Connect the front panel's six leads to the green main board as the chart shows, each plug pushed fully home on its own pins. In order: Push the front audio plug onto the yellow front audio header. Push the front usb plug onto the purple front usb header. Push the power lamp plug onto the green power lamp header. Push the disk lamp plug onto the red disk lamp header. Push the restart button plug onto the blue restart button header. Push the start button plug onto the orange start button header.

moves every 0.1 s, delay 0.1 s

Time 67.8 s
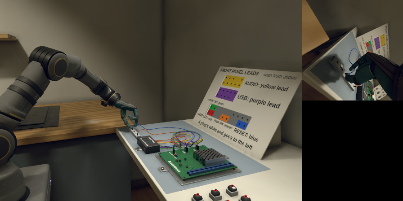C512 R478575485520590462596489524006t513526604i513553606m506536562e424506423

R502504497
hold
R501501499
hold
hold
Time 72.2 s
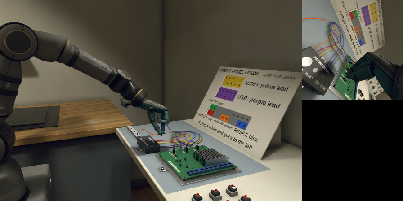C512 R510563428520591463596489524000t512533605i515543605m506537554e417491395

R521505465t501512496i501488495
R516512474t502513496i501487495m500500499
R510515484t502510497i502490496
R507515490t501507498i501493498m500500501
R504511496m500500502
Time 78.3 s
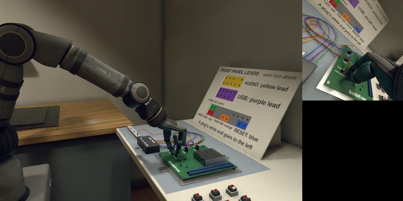C512 R518573416508600500599492513001t510527605i514543606m506537553e422493387

R498493504483500493500
R498492504482500493500
R497490505483500493500
R496490505485500494500
R496491504489500496500t500500499
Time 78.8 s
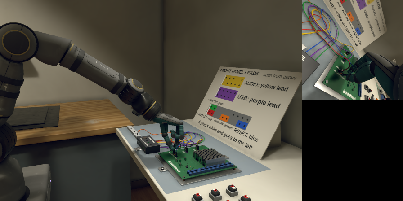C512 R517569418518594472598486516000t510527605i514543605m506537553e419492394

R497493503493500498500
R499496502497500499500
hold
hold
hold
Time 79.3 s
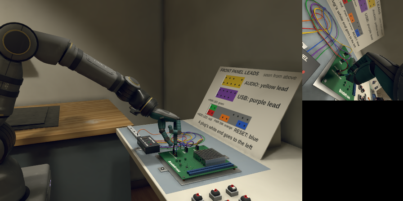C512 R516567418520592466597485517000t510527604i514543605m506537553e419492395

R496492503t503500500i498509500m500499509
R492483508t503499500i498511500
R487476516i499509500
R484476524
R477484535500499501500i500501500
R471493544500498502500
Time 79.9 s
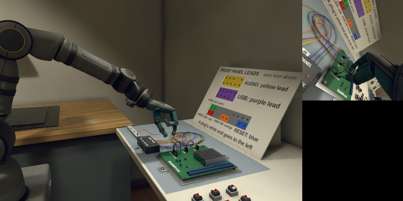C512 R512560424520592466597485517005t512526604i513553606m506536562e415491395

R467499548
R467501549499498501500
R467501550499498501500
R467501549
R469501546500498502500
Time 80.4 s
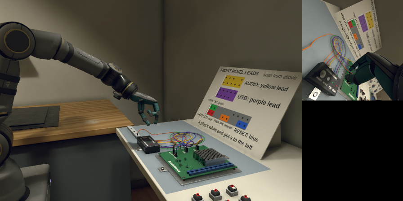C512 R496559448520592466597487521006t513526604i513552605m506536562e414492401

R472502541e509506513
R479505532500498501500
R486507523
R491510516
R494512512
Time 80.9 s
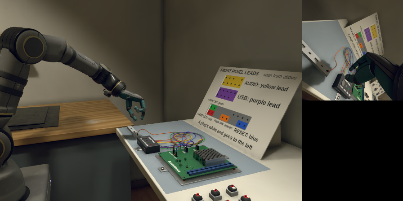C512 R486561465519592466597488523006t513526604i513552605m506536562e418494406

R496513509
R497514508
R497515507
R498514506
R499509504
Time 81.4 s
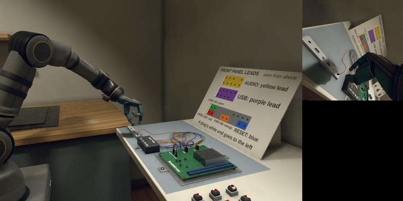C512 R484567469519592466597488523006t513526604i513552605m506536562e420497410

hold
hold
hold
R502506497500499501500
R503511495
R504515493
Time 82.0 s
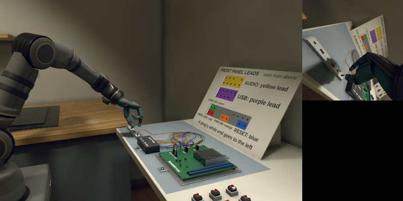C512 R484570470519592466597489523006t513526604i513552605m506536562e421497411

R504515494
R503512495
R502508496
R501505497
hold
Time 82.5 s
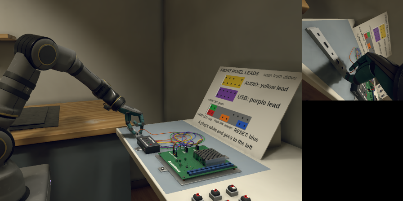C512 R485576467519592466597489524006t513526604i513552605m506536562e422498411

hold
hold
Rt500502500i500497500
Rt500504500i500495500
Ri500495500
Rt500504500i501494500
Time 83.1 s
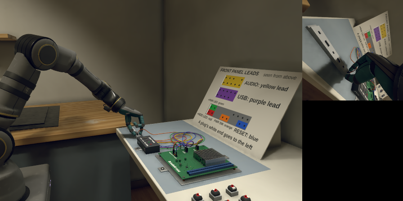C512 R485576467519592466597489524002t513529604i513549606m506536562e422498411

Rt500504500i501494499
Rt500504500i501495499
Rt500504500i500499499
Rt500504500
Rt501503499i501494499
